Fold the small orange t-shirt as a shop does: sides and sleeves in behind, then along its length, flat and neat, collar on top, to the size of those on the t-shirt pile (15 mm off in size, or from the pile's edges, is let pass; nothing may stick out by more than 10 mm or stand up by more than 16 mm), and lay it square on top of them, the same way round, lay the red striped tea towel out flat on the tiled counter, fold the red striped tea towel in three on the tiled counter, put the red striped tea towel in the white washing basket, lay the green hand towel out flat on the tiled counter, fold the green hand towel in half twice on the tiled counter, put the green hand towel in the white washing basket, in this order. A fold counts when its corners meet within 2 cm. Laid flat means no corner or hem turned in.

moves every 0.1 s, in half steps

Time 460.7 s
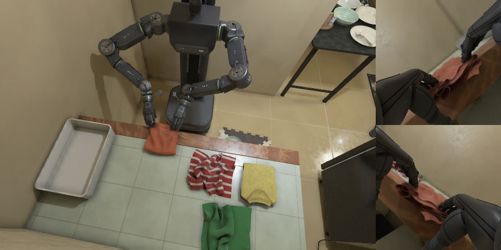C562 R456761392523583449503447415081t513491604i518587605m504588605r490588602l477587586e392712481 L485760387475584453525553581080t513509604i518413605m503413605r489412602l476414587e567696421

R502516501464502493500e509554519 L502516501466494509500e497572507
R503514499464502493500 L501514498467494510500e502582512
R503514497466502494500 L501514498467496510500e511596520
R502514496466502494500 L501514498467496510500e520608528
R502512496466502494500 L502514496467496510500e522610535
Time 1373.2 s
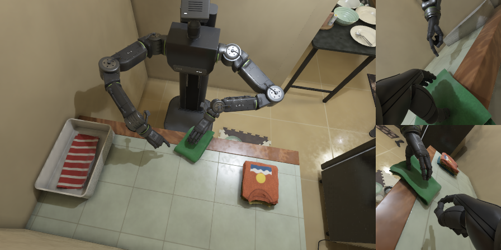C562 R467741351498600502588503453000t528566579i524592602m504534554r491531550l481531546e410688423 L514753367478594474561534572072t512485604i518402600m503399603r489401599l474408583e613718410

hold
hold
hold
hold
hold
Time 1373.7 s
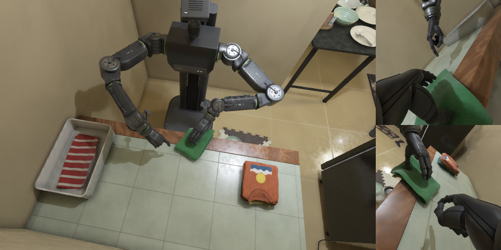C562 R467741351498600502588503453000t528566579i524592602m504534554r491531550l481531546e410688423 L514753367478594474561534572076t513489604i518402600m503399603r489401599l474408583e613718410

hold
hold
hold
hold
hold
L499498502
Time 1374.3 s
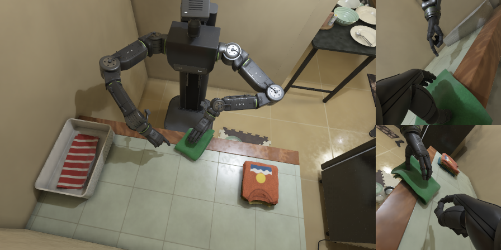C562 R467741351498600502588503453000t528566579i524592602m504534554r491531550l481531546e410688423 L514753368478594474561534572075t513488604i518402600m503399603r489401599l474408583e613718410

R499500502 L499496502
Re502498496 L499490502e498492499
L499486502e498486499
Re502490496 L499480502e498480499
Re502490496 L501476503e498476499
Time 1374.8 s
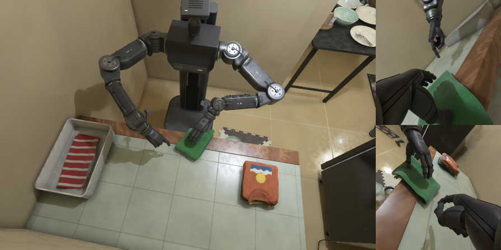C562 R467741351498600502588503453000t528566579i524592602m504534554r491531550l481531546e410687423 L514751368478594474561534572076t513489604i518402600m503399603r489401599l474408583e613716410

Re502488494 L501470503e498472499
Re502486494 L499466502e498468499
R501500503e504482495 L499462502e498464499
Re505480493 L499460502e498460499
Re505480493 L499456502e498458499
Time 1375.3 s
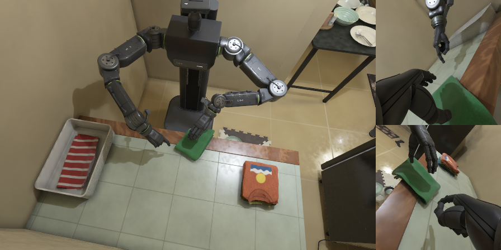C562 R467741351498600502588503453000t528566579i524592602m504534554r491531550l481531546e410683423 L514743368478594474561534572076t513489604i518402600m503399603r489401599l474408583e613709410

Re505480493 L499452502e498454499
Re505478493 L499450502e499450497
Re505478493 L501448503e499448497
Re507480494 L501444503e499450497
Re507482494 L501442503e499452497
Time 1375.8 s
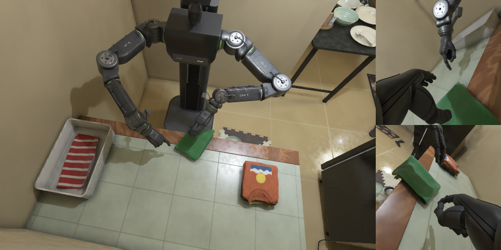C562 R468741351498600502588503453000t528566579i524592602m504534554r491531550l481531546e411678422 L514732368478594474561534572076t513489604i518402600m503399603r489401599l474408583e613698410

Re507484494 L499450502e499456497
Re507484494 L499452502e498458499
Re507482494 L499452502e498454499
Re509480495 L499448502e498450499
Re511480494 L501446503e498446499
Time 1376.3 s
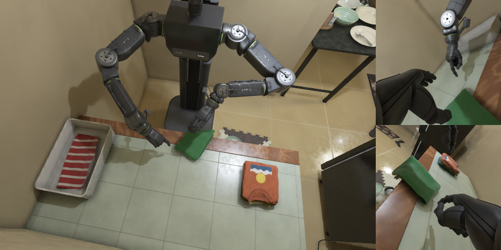C562 R467741351498600502588503453000t528566579i524592602m504534554r491531550l481531546e412674421 L514722368478594474561534572076t513489604i518402600m503399603r489401599l474408583e613688410

Re511478494 L501446503e498446499
Re511480494 L501446503e498448499
Re513482495 L499448502e499450497
Re512484497 L499450502e496452498
Re515482496 L499450502e498450499
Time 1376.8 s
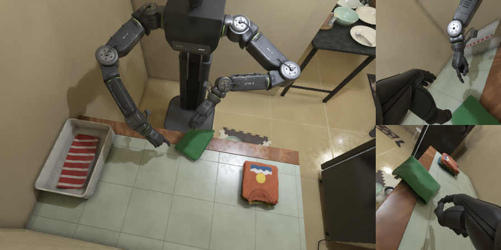C562 R468741351498600502588503453000t528566579i524592602m504534554r491531550l481531546e414670420 L514711368478594474561534572076t513489604i518402600m503399603r489401599l474408583e613677410

Re515480496 L499452502e498448499
Re517482496 L498452504e498450499
Re517484496 L498456504e498452499
Re516486498 L498458504e498456499
Re514488497 L499464502e498462499
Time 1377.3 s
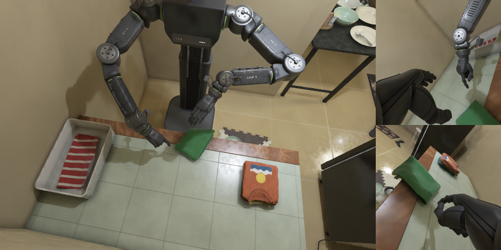C562 R468741351498600502588503453000t528566579i524592602m504534554r491531550l481531546e417665419 L514702368478594474561534572076t513489604i518402600m503399603r489401599l474408583e613667410

Re512492498 L501468503e498468499
R499496502e512492498 L501472503e498474499
Re509494499 L501474503e498478499
L499480502e498484499
L498486504e496490498
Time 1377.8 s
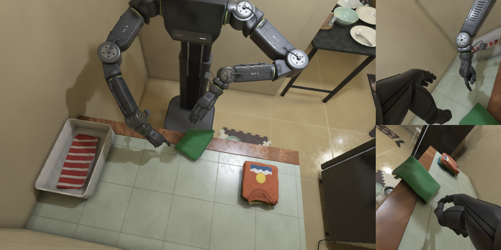C562 R467741351498600502588503453000t528566579i524592602m504534554r491531550l481531546e419664419 L515697368478594474561534572076t513489604i518402600m503399603r489401599l474408583e613661410

L498490504e499490497
Le501494498
hold
L499498502
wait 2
Lt499502500i500502501m500501500r500501500
Lt497514500i499512505m500513503r500503501
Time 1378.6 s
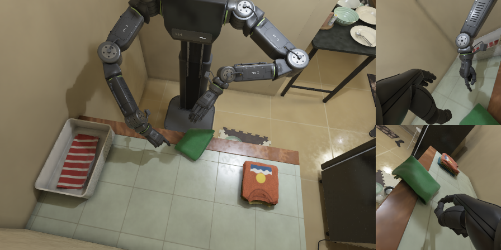C562 R467741351498600502588503453000t528566579i524592602m504534554r491531550l481531546e419663419 L514696368478594474561534572076t513489604i518402600m503399603r489401599l474408583e613660410

Lt497517500i500515505m500516504
Lt497520497i501515504m499516503
Lt497519494i501516503m499516501
Lt498518492i500516501m500516500
Li499515501m500514500
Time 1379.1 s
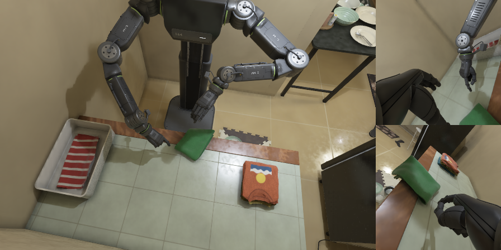C562 R467741351498600502588503453000t528566579i524592602m504534554r491531550l481531546e419663419 L514696368478594474561534572079t508515601i519424606m503422607r489403600l474408583e613660410

Li499515499m500512499
Li499513499m500512499
Li500510499m500511499
Lm501510499
hold
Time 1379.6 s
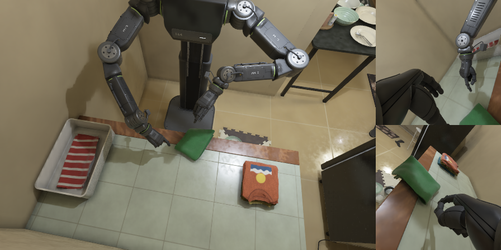C562 R467741351498600502588503453000t528566579i524592602m504534554r491531550l481531546e419663419 L514696368478594474561534572067t508524596i518446606m503444606r489403600l474408583e613660410

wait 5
L500498504
hold
hold
L499498502
hold
hold
L502506505496504494500
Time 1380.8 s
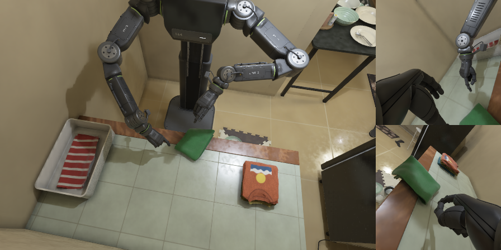C562 R467741351498600502588503453000t528566579i524592602m504534554r491531550l481531546e419663419 L514696368478594474561534572065t508524596i518446606m504447605r489403600l474408583e613660410

L506516507493508486500
L507524509491510481500
L509526510488512477500
L508528512488512477500
L510530513486514477500
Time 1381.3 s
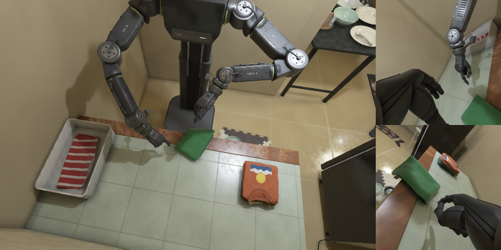C562 R467741351498600502588503453000t528566579i524592602m504534554r491531550l481531546e419663419 L516700369488594469570531565065t508524596i518446606m504447605r489403600l474408583e613660410

L511534515487514475500
L510536517486516472500
L510538522486516472500
L511538524486518472500
L512540527487518470500
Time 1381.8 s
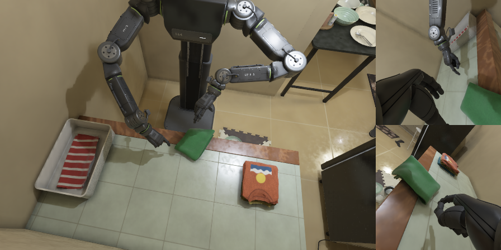C562 R467741351498600502588503453000t528566579i524592602m504534554r491531550l481531546e419663419 L519708372502591460582522553065t508524596i518446606m504447605r489403600l474408583e612662410

L514542528487520470500
L513542530485520470500
L514542532485522470500
L514544534486522468500
L514544534486522468500e492508494
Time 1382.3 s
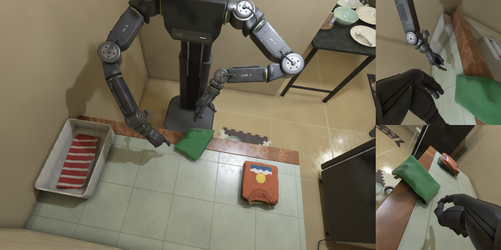C562 R467741351498600502588503453000t528566579i524592602m504534554r491531550l481531546e419663419 L522716377513585450591509540065t508524596i518446606m504447605r489403600l474408583e611665410

L514546534486522468500
L515546535486524466500
L515548537486526466500
L513546536486526466500
L513548536486526466500
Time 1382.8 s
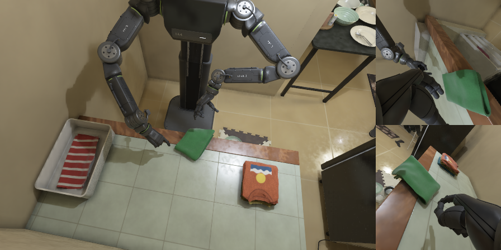C562 R467741351498600502588503453000t528566579i524592602m504534554r491531550l481531546e419663419 L526727384524574437597487522065t508524596i518446606m504447605r489403600l474408583e609668410

L514548534486526466500
L513548532486528466500
L511548531486528466500
L510548528486528466500
L510546528486530466500e474516489
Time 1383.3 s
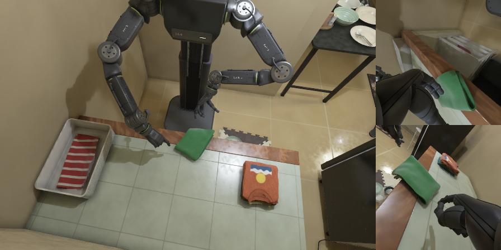C562 R467741351498600502588503453000t528566579i524592602m504534554r491531550l481531546e419663419 L529737390527560425593465505065t508524596i518446606m504447605r489403600l474408583e606673409

L508544527486530466500e475514487
L509542525487530468500
L508540523487530468500e481520498
L507540520487530468500e487526505
L506540518488532467500e490532513
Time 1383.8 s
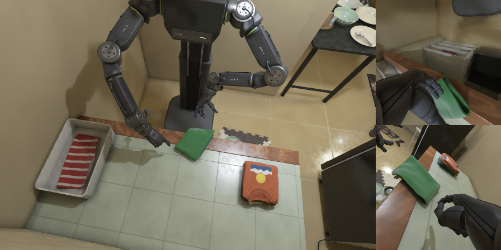C562 R467741351498600502588503453000t528566579i524592602m504534554r491531550l481531546e419663419 L530746394521546414582443490065t508524596i518446606m504447605r489403600l474408583e601677408

L503540512487532468500e494532515
L502540510487532468500e495532517
L503538508489530469500e494528515
L501536507489530469500e490522509
L502536505488530471500e490520509
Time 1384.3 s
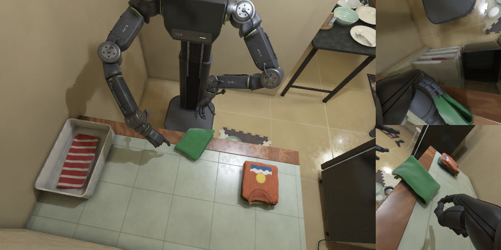C562 R467741351498600502588503453000t528566579i524592602m504534554r491531550l481531546e419663419 L531754396510534407562425479065t508524596i518446606m504447605r489403600l474408583e600683411

L500534504490532472500e492518509
L500532504490532472500
L501530503489530474500
L499530502489530474500e488512502
L498530499489530474500e492516508
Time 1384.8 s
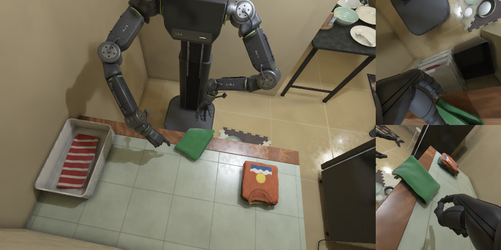C562 R467741351498600502588503453000t528566579i524592602m504534554r491531550l481531546e419663419 L530761396494526404540412474065t508524596i518446606m504447605r489403600l474408583e597687412

L499528497491528475500
L499526497491528476500
L497524497492528477500
L496522494492528479500
L498522495492526479500e488504497
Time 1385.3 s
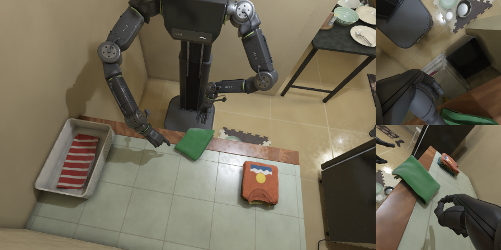C562 R467741351498600502588503453000t528566579i524592602m504534554r491531550l481531546e419663419 L529767395478522405518405474065t508524596i518446606m504447605r489403600l474408583e595689412

L498520495491526481500e494508504
L500520496491524481500e494508504
L498518495493524482500e492504499
L498516495493522482500
L498514495494522482500e494504499
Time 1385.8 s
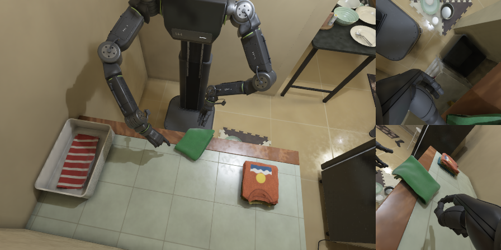C562 R467741351498600502588503453000t528566579i524592602m504534554r491531550l481531546e419663419 L528770394466520408502403478065t508524596i518446606m504447605r489403600l474408583e593690412

L498512495494518484500e500506504
L499508497496512489500e503506508
hold
hold
hold
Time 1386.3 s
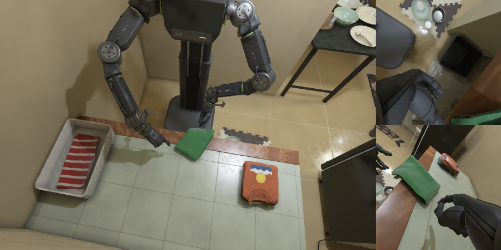C562 R467741351498600502588503453000t528566579i524592602m504534554r491531550l481531546e419663419 L528773393458521411491402481065t508524596i518446606m504447605r489403600l474408583e593691413

hold
L498500499
L498498495
L495496491
L496496489
L497496488
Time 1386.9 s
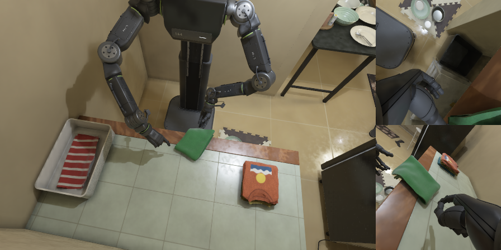C562 R467741351498600502588503453000t528566579i524592602m504534554r491531550l481531546e419663419 L527772391458521411491402481065t508524596i518446606m504447605r489403600l474408583e593691413

L497496488
L494496489
L494496489
L494496489
L495496487
